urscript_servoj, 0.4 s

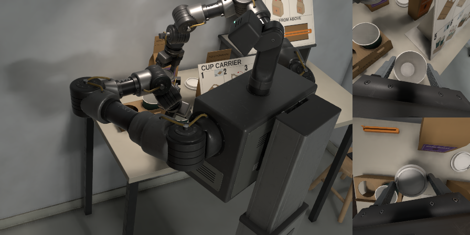R joints 112 25 -126 93 -58 8 -23, 616 -236 144, 21 0 -98, 1 -100 0, 86. L joints 82 8 -89 122 -60 -31 -60, 397 -105 131, 20 -61 -76, -95 -31 0, 78. Torso joints 689. Base. Camera -492 1005 1191, 50 -62 -60, -71 -70 12
servoj([1.9597, 0.4285, -2.2011, 1.6194, -1.0085, 0.1365, -0.4032]) # right
rq_move(56) # right
servoj([1.4329, 0.1461, -1.5589, 2.1335, -1.0396, -0.5465, -1.0419]) # left
rq_move(73) # left
set_torso([0.689])
set_base([0.000, 0.000, 0.0000])

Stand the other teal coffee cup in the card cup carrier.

servoj([1.9586, 0.4291, -2.2015, 1.6199, -1.0076, 0.1348, -0.4032]) # right
rq_move(87) # right
servoj([1.5895, 0.3365, -1.5087, 2.2136, -1.1376, -0.4751, -0.7867]) # left
rq_move(78) # left
